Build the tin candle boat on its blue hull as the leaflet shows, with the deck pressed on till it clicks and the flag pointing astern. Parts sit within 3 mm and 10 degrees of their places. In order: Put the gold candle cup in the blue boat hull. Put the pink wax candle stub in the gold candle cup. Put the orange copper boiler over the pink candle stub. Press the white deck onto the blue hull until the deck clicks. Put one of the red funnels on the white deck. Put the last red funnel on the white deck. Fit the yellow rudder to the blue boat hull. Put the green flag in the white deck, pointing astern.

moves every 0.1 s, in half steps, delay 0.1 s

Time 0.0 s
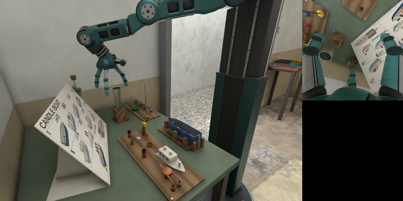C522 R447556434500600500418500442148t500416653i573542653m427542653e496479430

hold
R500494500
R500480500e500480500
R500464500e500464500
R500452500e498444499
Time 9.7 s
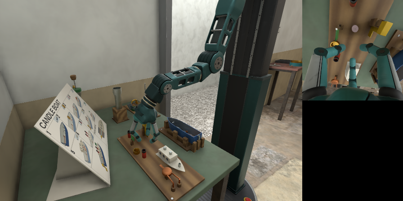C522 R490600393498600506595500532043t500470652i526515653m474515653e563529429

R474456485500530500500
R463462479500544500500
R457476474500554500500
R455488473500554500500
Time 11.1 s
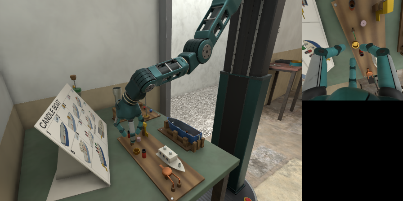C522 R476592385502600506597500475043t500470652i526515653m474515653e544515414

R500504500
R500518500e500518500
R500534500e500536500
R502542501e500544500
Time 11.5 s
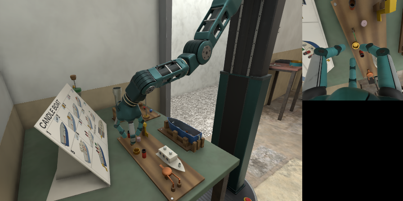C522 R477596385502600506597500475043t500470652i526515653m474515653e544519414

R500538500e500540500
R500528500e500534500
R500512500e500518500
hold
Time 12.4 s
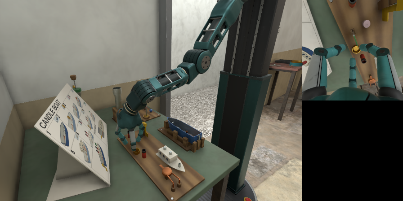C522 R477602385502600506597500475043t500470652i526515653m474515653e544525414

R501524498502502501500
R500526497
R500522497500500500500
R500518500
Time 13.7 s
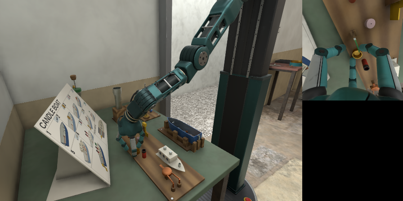C522 R477609385502600506597500474037t500473652i523513653m477513653e541521411

Rt500501500i499499500m501499500
Rt500501500i498499499m502499499
hold
Rt500502500i497498499m503498499
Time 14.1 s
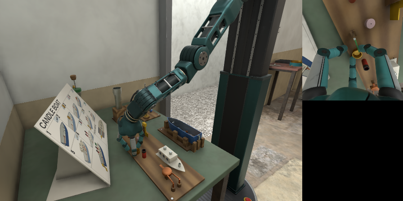C522 R477609385502600506597500474031t500476652i521512652m479512652e541521411

hold
hold
hold
hold
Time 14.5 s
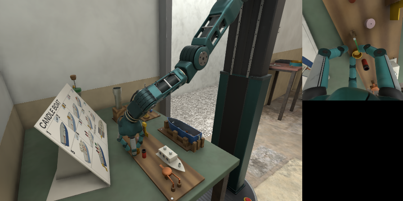C522 R477609385502600506597500474030t500478652i520512652m480512652e541521411

hold
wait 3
R500498500
R500490500
R502478501
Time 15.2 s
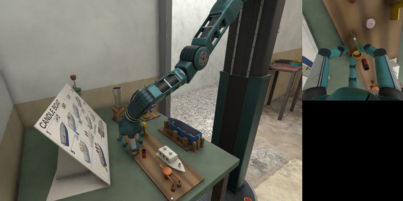C522 R477608385501600506597500474030t500478652i520512652m480512652e541522411

R508458506500498500500
R520440513501494498500
R541436525502488497500
R561440535504484498500
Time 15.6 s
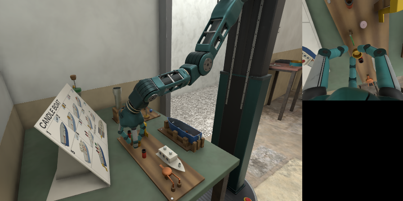C522 R481597387502600507598500479030t500478652i520512652m480512652e550531418

R577458545505480497500
R586476552507476495500
R591492556507474495500
R591500556507474495500
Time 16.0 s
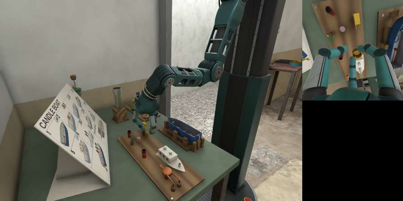C522 R498591398502599511600499495030t500478652i520512652m480512652e568540430

R591502556507474495500
R589502555508476496500
R581502549508478496500
R569502542505482497500
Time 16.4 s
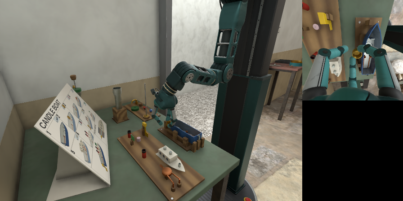C522 R517591410501599516599496513030t500478652i520512652m480512652e585544442

R546506529502488497500
R524512514501492498500
R509510505
R502506501
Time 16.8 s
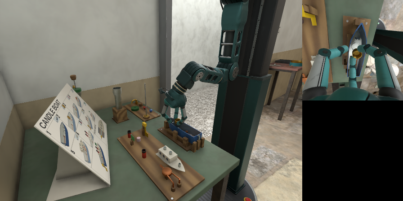C522 R524592414501598517598495520030t500478652i520512652m480512652e592544448

hold
hold
hold
hold
hold
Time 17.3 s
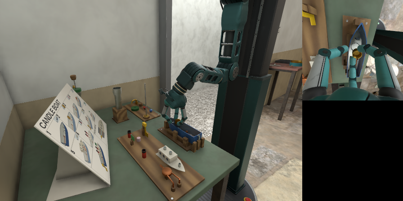C522 R524593414501598517598495519030t500478652i520512652m480512652e592544448

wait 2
R500504500
R499512502
R499518502
R500522500
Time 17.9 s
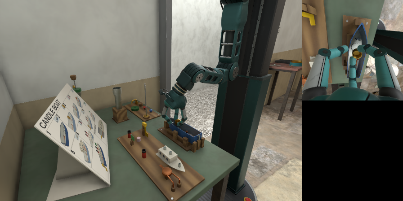C522 R524594414502598518598495519030t500478652i520512652m480512652e592544448

R502524501
R503522502
R503520502
R502516501
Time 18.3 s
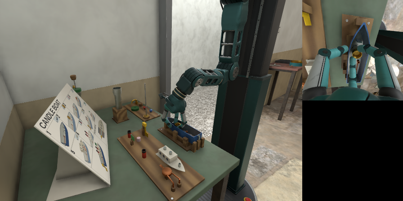C522 R524599414502598518598495519030t500478652i520512652m480512652e592544448

R500512500
R500506500
R500504500
hold
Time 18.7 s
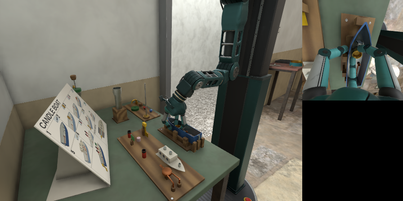C522 R524601414501598518598495519030t500478652i520512652m480512652e593544448

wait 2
Rt500499500i499499500m501499500
Rt500498500i501500500m499500500
Rt500497500i501501500m499501500
hold
Ri501501500
